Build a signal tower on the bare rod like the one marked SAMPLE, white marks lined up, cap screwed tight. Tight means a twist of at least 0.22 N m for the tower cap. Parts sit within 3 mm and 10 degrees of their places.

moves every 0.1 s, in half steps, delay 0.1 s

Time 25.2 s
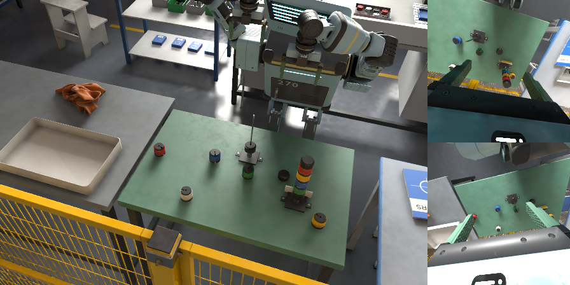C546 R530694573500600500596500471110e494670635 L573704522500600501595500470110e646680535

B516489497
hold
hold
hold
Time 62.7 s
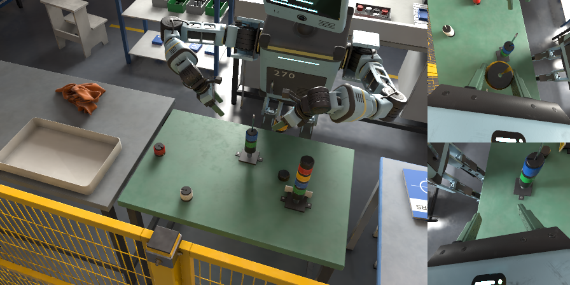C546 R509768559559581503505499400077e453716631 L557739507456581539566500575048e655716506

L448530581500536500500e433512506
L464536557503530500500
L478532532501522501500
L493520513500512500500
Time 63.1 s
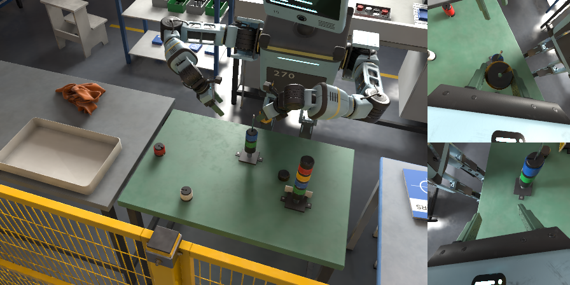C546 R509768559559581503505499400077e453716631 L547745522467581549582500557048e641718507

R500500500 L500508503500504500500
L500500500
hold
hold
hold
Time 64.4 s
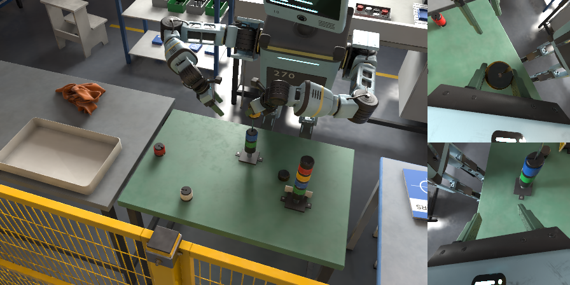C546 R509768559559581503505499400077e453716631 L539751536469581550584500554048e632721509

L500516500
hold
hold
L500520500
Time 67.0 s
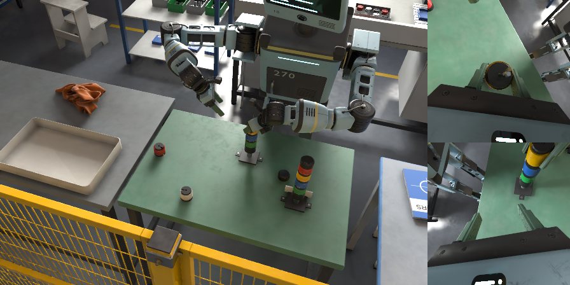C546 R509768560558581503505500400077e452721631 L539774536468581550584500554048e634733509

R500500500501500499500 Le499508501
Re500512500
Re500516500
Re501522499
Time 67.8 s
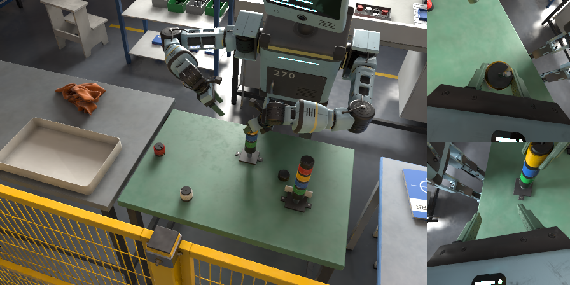C546 R509768560559581503505500400077e453728630 L539774536468581550584500554048e634733509

Re501520499
Re501520499
Re503524497
Re503524497
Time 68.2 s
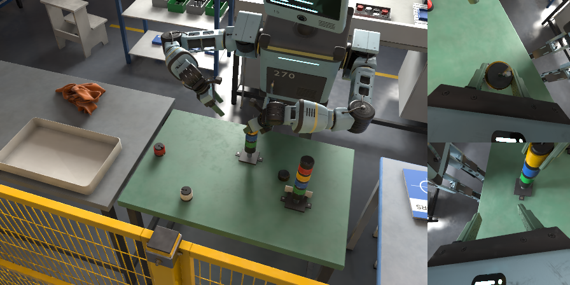C546 R509768559559581503505500400077e453733630 L539774536468581550584500554048e634734509

Re504528496
Re504530496
Re506530494
Re507536493
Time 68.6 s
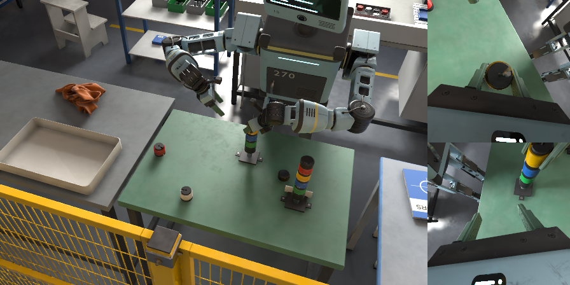C546 R509768560559581503505500400077e454738630 L539774536468581550584500554048e634734509

Re510542493
R501500499e511546492
Re514550486
Re517556483
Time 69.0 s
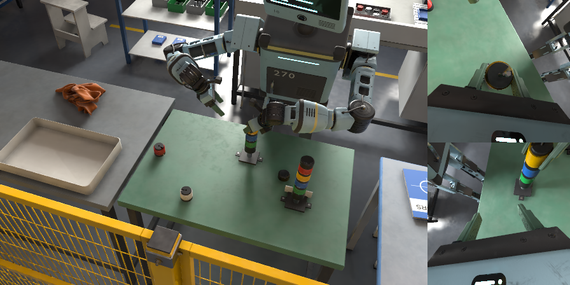C546 R509767559559581503505500400077e456747628 L539774536468581550584500554048e634733509

R499502499500502500500e520552486 L500506500499500499530
R490504501500514500500e511526511 L500502500
R483506505500526500500 L500498497
R474512508500538500500 L510486485
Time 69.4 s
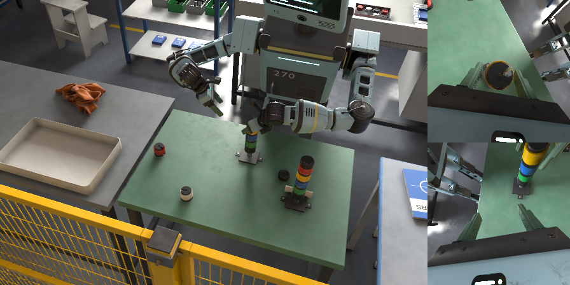C546 R508768560559581499498500400078e459756627 L539775536469581550584500554072e633733509

R467512509500546500500e507496574 L520478469
R463514511500552500500e529542564 L530478454499494499500
R457518508500560500500e540560561 L540480438494482497500
R450522506500564500500e543556561 L545494440492466494500
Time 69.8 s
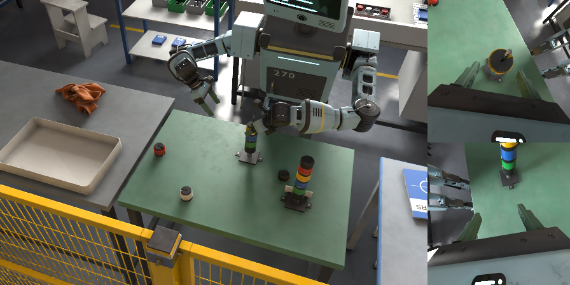C546 R501771562555581478463500407078e461757641 L544771528468582548582500557078e637731508

R442524501500566500500e543546553 L539514454487450490500
R432530493500566500500e540540542 L533536468487440484500
R421534485500566500500e538538527 L530540471488436481500
R413540473500566500500e535540510 L532542469489436480500
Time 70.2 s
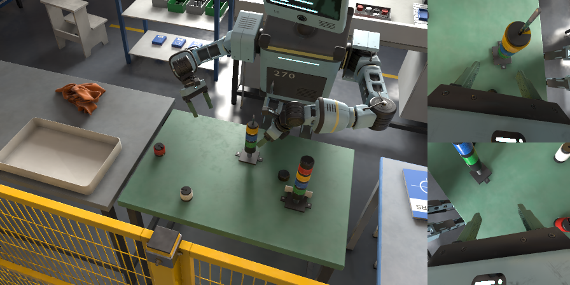C546 R487777561538581454423500436078e470768653 L552775518461588526555500583078e650727505

R404544465501566501500e527534496 L533538471492436480500
R397548458501568501500e514524486 L536538474495436480500
R392552452500568500500 L537540475496436479500
R390552448500564500500e508530456 L537540475499436479500
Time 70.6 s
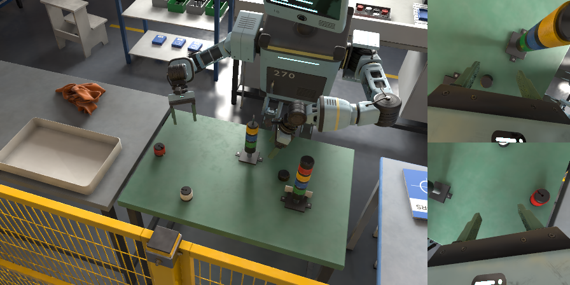C546 R466786554511581442402500482078e476775653 L559783512468595504510500599078e653722505

R392548449500560503500e531560423 L537538475502436479500
R410542456500552503500e548572406 L539538476505436479500
R438530465500538500500e546556416 L538538479507436479500
R464518477500524500500e531532442 L538538482509438480500
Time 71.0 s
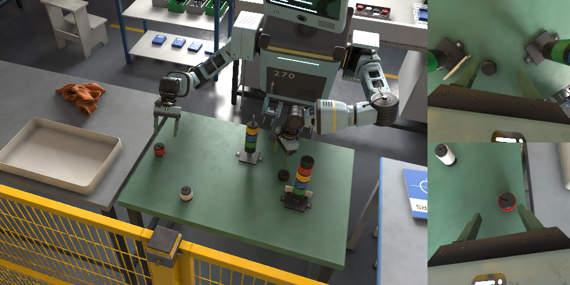C546 R445796545487581443403501523078e482786640 L567792507485599494463500593078e652721505

Re513512473 L536536485510442485500
R499500496 L530530488510452487500
R500498497 L521520490507462490500
L511512495504478493500
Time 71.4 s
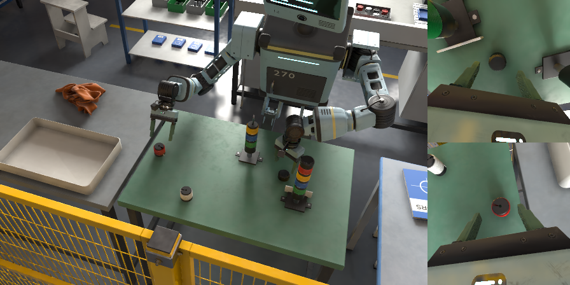C546 R441798543483581444405501530077e486790632 L575799504498600498430500571078e651724505

L504506499503492497500
hold
hold
R499500501500488500500e502504493
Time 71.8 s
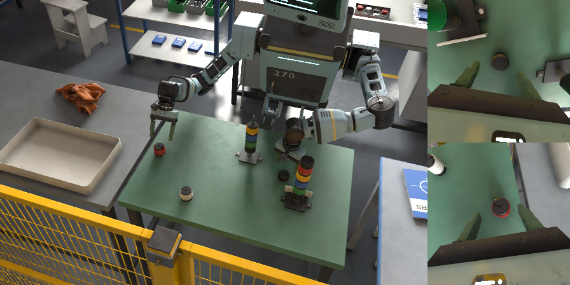C546 R441798543483581444405500530077e486790632 L576800503500600500425500566078e650725505

R494504503500474500500e503504489
R491514503500460500500
R490524498501454501494
R493546484501466501500
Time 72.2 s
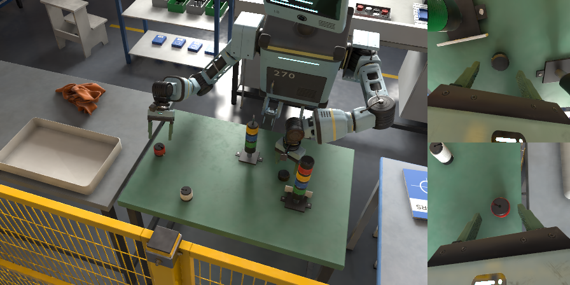C546 R440800543496581441400500508078e485789631 L575800503500600500425500566078e650725505

R498562469500482500485
R502558467
R502540476499498501473
R500518489499500501500
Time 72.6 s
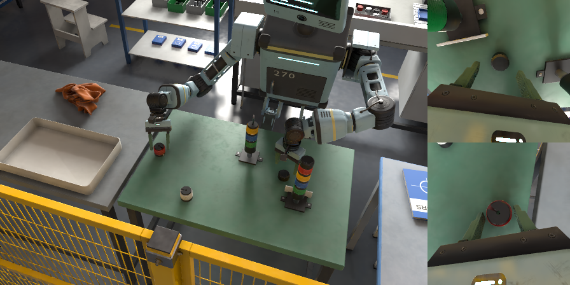C546 R440811538503581442400500495055e484789628 L575800503500600500425500566078e650725505

R500508497
hold
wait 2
R504482499
R513456499500494500500
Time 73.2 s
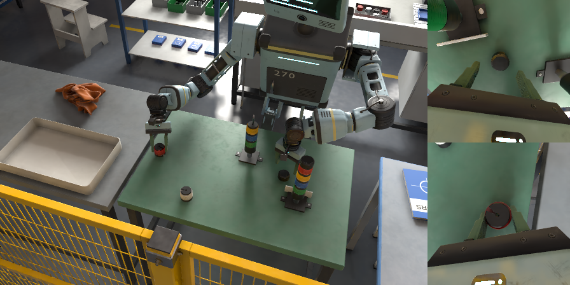C546 R440812537503581441400500495047e484789626 L576800503500600500425500566078e650725505

R538428493500476500500
R569418491500458500500
R594422487500444500500
R605430487501434499500
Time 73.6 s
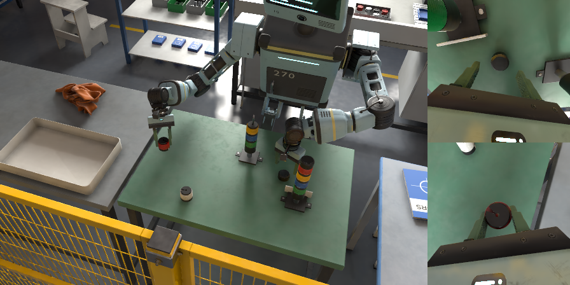C546 R448799535512581442402499479047e481786625 L575800503500600500425500566078e650725505

R610432487501430499500e461460474
R609434489500432500500e447440482
R609434492500432500500e444430477
R609434492500430497500e448422464
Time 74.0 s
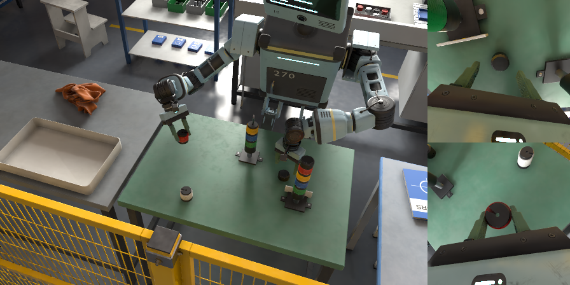C546 R471784532538581455424499435047e472777620 L575800503500600500425500566078e650725505

R608434493501430499500e457420450
R605434493500432500500e468422436
R605434493500432500500e481428423
R602434493501432499500e496430412
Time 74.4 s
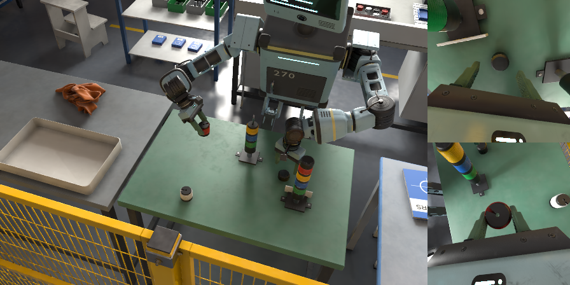C546 R494770530554581480466500406047e463761609 L575800503500600500425500566078e650725505

R602432493501432499500e508426405
R599434493501434499500e518424404
R593438493500436500500e527424407
R584444494500442500500e534428414
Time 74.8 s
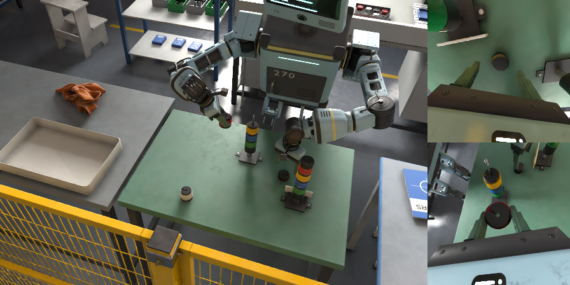C546 R516756529558581510516500401047e465745589 L575800503500600500425500566078e650725505

R564454494500456500500e532438435
R544468496500470500500e525456457
R521484499499484499500e514476478
R506496500
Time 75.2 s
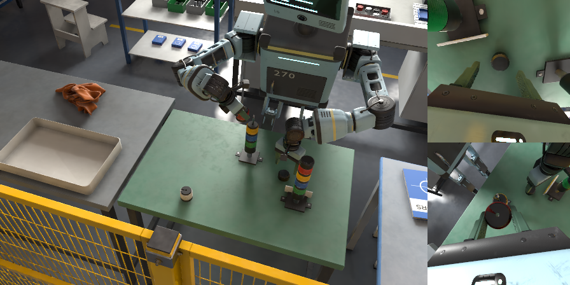C546 R530746527551581529549500413047e471732575 L576800503500600500425500566078e650725505

hold
hold
R518502510500504500500e494492506
R536504520500508500500e489486511
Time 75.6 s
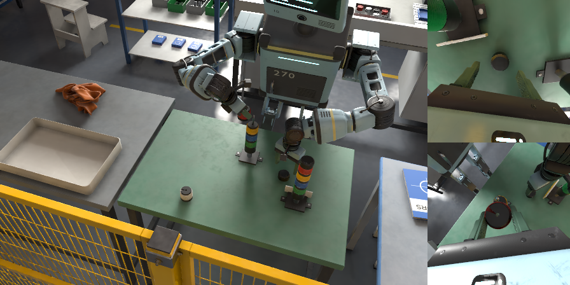C546 R531746527551581529550500414047e472731574 L575800503500600500425500566078e650725505

R546506528500510500500e490492510
R545510526500510500500e494504508
R531516517501508499500e496510507
R514526506
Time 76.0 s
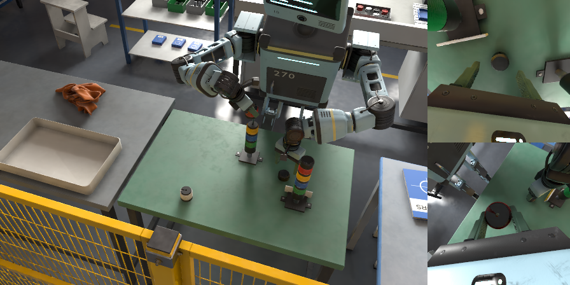C546 R540747532552581526545500411047e470730576 L576800504500600500425500566078e650725505

R504534501
R500534500
R499540501
R500544500
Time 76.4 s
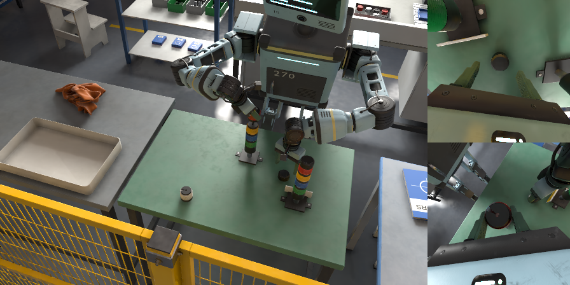C546 R542754533553581526543500410047e469733577 L575800503500600500425500566078e650725505

R500536500
R500524500
R500518500
R500516500
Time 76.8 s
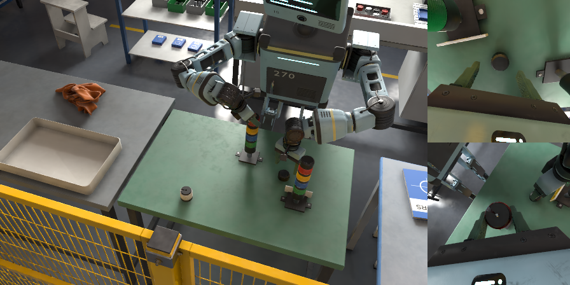C546 R542761533553581526543500410047e469737579 L575800503500600500425500566078e650725505

R500510500
hold
hold
R500504500500500503531 L500518500500500500497
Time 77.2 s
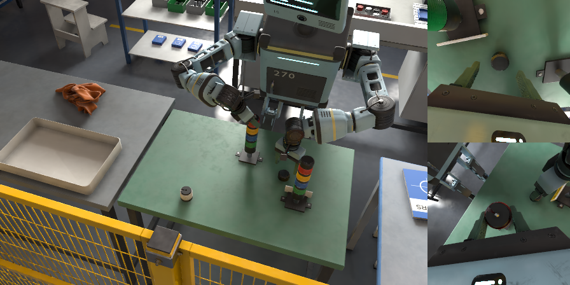C546 R542763533554580526543500410047e469738579 L576800504500600500425500566078e650725505

R497498500 L500536503500500500492
R485488493 L500552503
R466478485 L500556503500500500492
R444474485 L501552504500500500500
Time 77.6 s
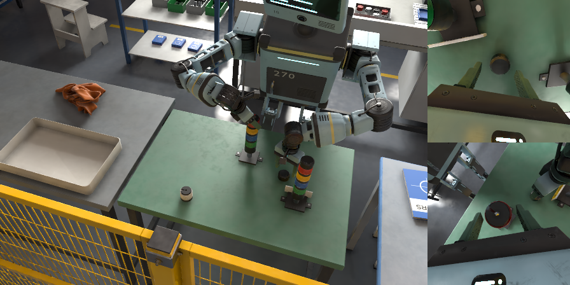C546 R541762533553581526543500410078e469737579 L575806504500600500425500566070e650729506

R429474496 L499536501
R427492529 L499518501
R433516566 L500506500
R437528587e452502603
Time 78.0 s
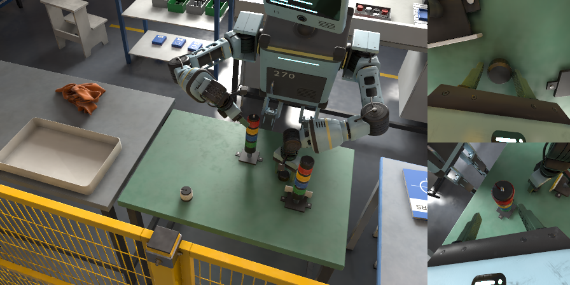C546 R527758533553581526543500410078e465735585 L576815504500600500425500566062e648734506

R441532591e457496608 L500498500500500500473
R448532584
R455528574501500499500
R465520556
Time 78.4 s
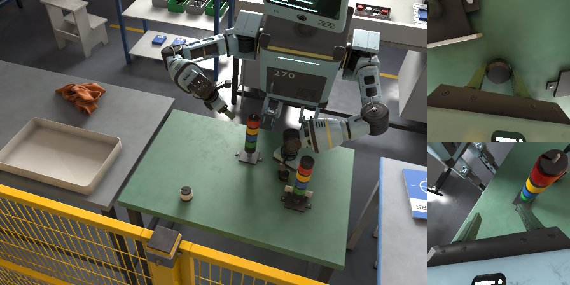C546 R514764552553581525543500410078e456735607 L575815504500600500425500566049e648734506

R477514539
R488508520
hold
hold
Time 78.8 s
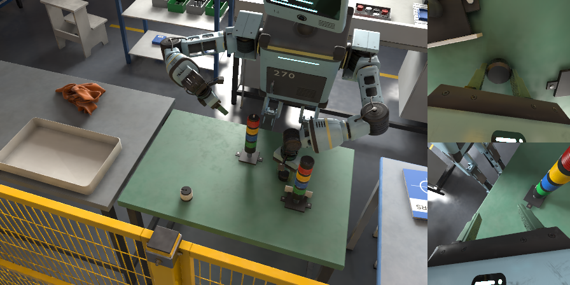C546 R509768561553581525543500410078e453734619 L576815504500600500425500566048e648734506

R499500499
hold
R500500500
Le504516501
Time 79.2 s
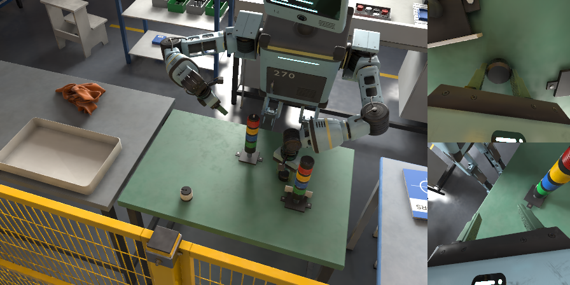C546 R509768561553581525543500410078e453734618 L576815504500600500425500566048e648734506

Le508530503
L500498500e510530504
L499476501500498500500e508506500
L496448504500496500500
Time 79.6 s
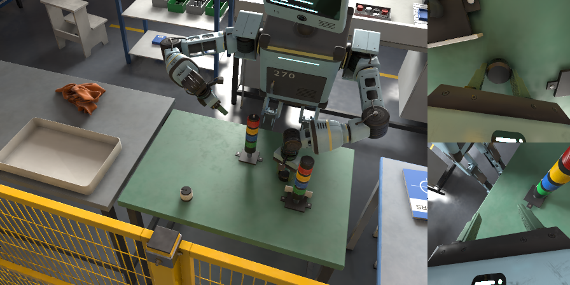C546 R509767561553581525543500410078e453734618 L576814504500600500425500566048e650738507

L487416510500490500500
L480394517500482500500
L470382526500474500500
L464380532500468500500
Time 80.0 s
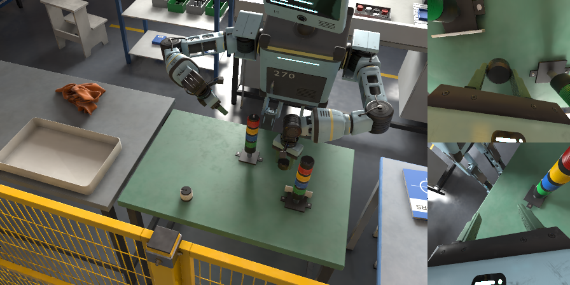C546 R509768561553581525543500410078e453734618 L572795507500600500419500558048e650731506

L461380535500466500500e463432505
L463382533500466500500e462418509
L461382535500464500500e456420515
L458386538501462499500e454432519
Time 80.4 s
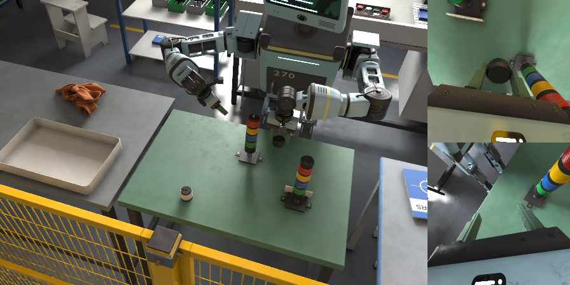C546 R509768561553581526543500410078e453734618 L564769514500600499407500536048e643716507

L447392546501454501500e444436526
L438412554501444501500
L431438561500438500500
L428470564500436500500
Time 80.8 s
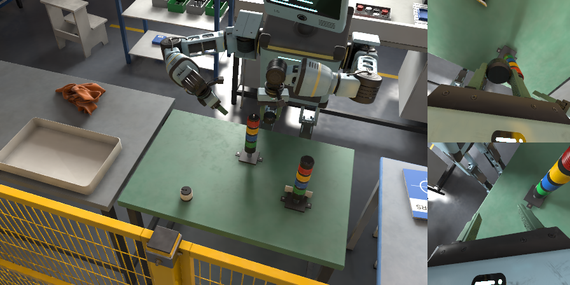C546 R509767561553581526543500410078e453733618 L553747525500600500400500499048e631702512

L428496561500436500500
L437514556500440500500
L450518543499454501500
L466514531500468503500
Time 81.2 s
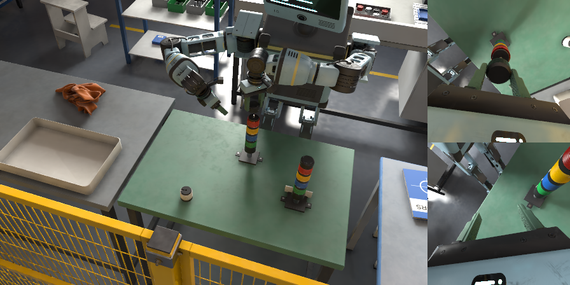C546 R509768561553581526543500410078e453733618 L538747538501600500411501455048e615697521

L483508514500484503500
L496504504
L500500500500500500500
hold
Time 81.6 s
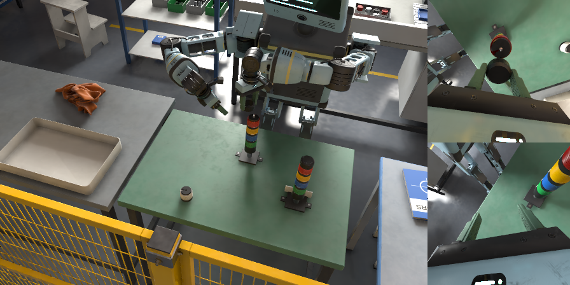C546 R509768561553581526543500410078e453733618 L535749541500600500416500446048e611698524

L503500497
L513502482
L526506466
L527512465
L520518472
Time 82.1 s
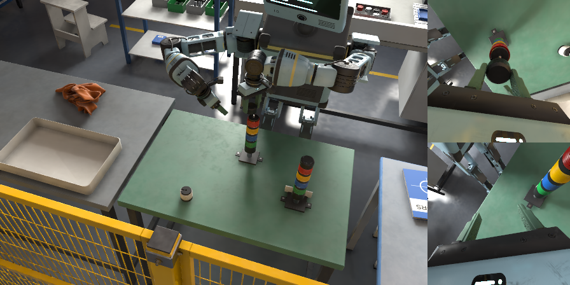C546 R509768561553581525543500410078e453733618 L539750536500600500416500446048e614698521

L509520486
L503520497
L500520500
L500518500
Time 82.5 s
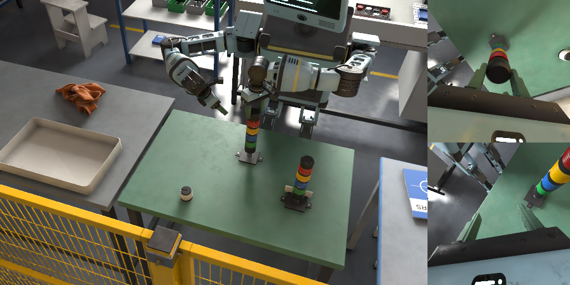C546 R509768561553581525543500410078e453733618 L540754533500600500416500446048e617700519

L499514501
hold
hold
L499504501500546500500
L499504501500590500500
